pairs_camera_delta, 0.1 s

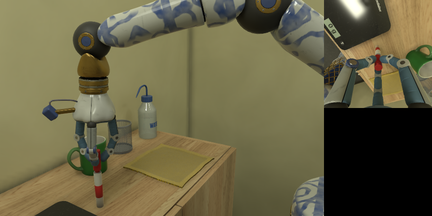R -147 109 604, -4 96 26, -7 -26 96, 11, tips 0 -13 146, 11 7 145, -13 8 146. Camera 389, -1 -96 -26

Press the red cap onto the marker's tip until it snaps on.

position x=+0 y=+5 z=+1 grip=-11 thumb thumb_x=+0 thumb_y=+13 thumb_z=-7 index index_x=-14 index_y=-8 index_z=-9 middle middle_x=+17 middle_y=-12 middle_z=-11
